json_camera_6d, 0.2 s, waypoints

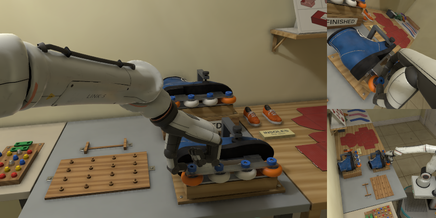R 75 157 708, 5 92 39, 91 -20 35, 14, tips 24 42 154, 25 92 157, 9 62 106, -14 57 94, -31 56 85. Base. Camera 516, -5 -92 -38
{"arm": {"position": [0.075, 0.157, 0.708], "rotation": [-0.404, -0.336, 0.851, 0.913, -0.200, 0.354], "gripper": 0.014, "thumb": [0.024, 0.042, 0.154], "index": [0.025, 0.092, 0.157], "middle": [0.009, 0.062, 0.106], "ring": [-0.014, 0.057, 0.094], "little": [-0.031, 0.056, 0.085]}, "base": [0.000, 0.000, 0.000]}

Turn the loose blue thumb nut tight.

{"arm": {"position": [0.075, 0.167, 0.710], "rotation": [-0.404, -0.334, 0.851, 0.913, -0.199, 0.355], "gripper": 0.014, "thumb": [0.024, 0.041, 0.155], "index": [0.025, 0.091, 0.156], "middle": [0.009, 0.062, 0.106], "ring": [-0.014, 0.057, 0.094], "little": [-0.030, 0.056, 0.085]}, "base": [0.000, 0.000, 0.000]}
